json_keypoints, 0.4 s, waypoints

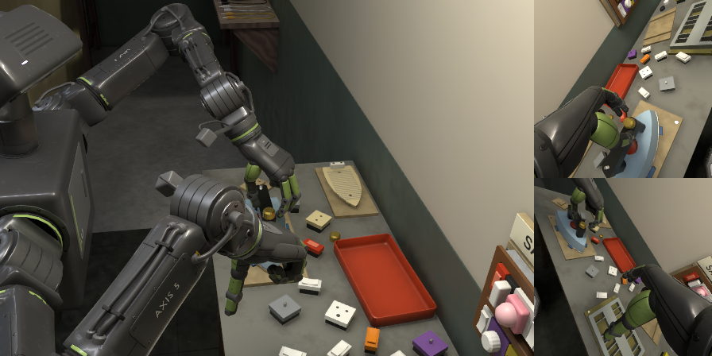R 377 -273 213, 0 1 -100, 82 57 0, 96, tips 15 -12 123, 23 106 124, 6 106 125, -10 40 66, -21 39 60. L 436 17 137, -1 0 -100, -85 53 1, 36, tips 15 -21 124, 24 -72 125, 6 -72 125, -10 -40 66, -21 -39 59. Base. Camera 271 -856 782, 15 82 -55, 99 -16 3
{"right": {"points": [377.1, -274.0, 332.7, 329.1, -306.4, 212.7, 424.3, -240.2, 212.8], "thumb": [15.0, -12.3, 123.0], "index": [23.2, 105.5, 124.3], "middle": [5.9, 106.3, 125.3], "ring": [-9.7, 39.9, 66.4], "little": [-20.9, 38.7, 59.9]}, "left": {"points": [437.2, 16.7, 257.1, 412.2, 32.0, 137.4, 459.7, 2.1, 136.8], "thumb": [15.1, -21.1, 124.1], "index": [23.9, -72.5, 125.4], "middle": [6.4, -72.1, 125.4], "ring": [-9.9, -40.2, 65.9], "little": [-21.5, -38.9, 59.3]}, "base": [0.0, 0.0, 0.000]}

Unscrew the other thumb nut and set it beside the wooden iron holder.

{"right": {"points": [377.2, -274.2, 332.7, 329.1, -306.7, 212.7, 424.4, -240.5, 212.7], "thumb": [14.9, -12.0, 123.1], "index": [23.3, 105.6, 124.3], "middle": [5.5, 106.3, 125.3], "ring": [-9.8, 39.9, 66.7], "little": [-21.2, 38.9, 60.3]}, "left": {"points": [437.9, 16.3, 257.9, 428.9, 43.5, 138.0, 445.1, -10.1, 137.7], "thumb": [14.7, -20.7, 124.2], "index": [24.0, -72.9, 125.4], "middle": [6.4, -72.1, 125.3], "ring": [-9.9, -40.3, 66.0], "little": [-21.2, -38.8, 59.2]}, "base": [-0.1, 0.1, 0.000]}
